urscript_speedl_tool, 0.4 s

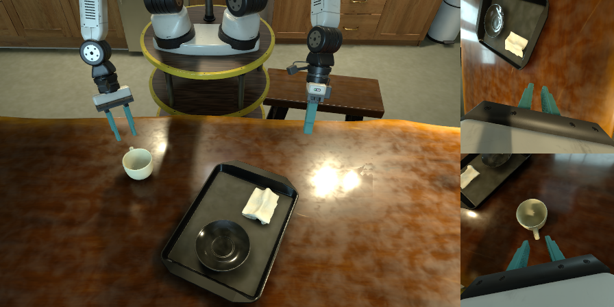R -325 777 773, 22 89 -41, -88 0 -48, 40. L 250 729 756, -9 88 -46, 16 47 87, 21. Camera 874, 1 75 67, 100 -1 0

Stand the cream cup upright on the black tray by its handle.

speedl(in_tool([-0.001, -0.002, 0.017, -0.01, 0.00, 0.02]), a=5) # right
rq_move(163) # right
speedl(in_tool([0.000, 0.000, 0.000, 0.00, 0.00, 0.00]), a=5) # left
rq_move(207) # left
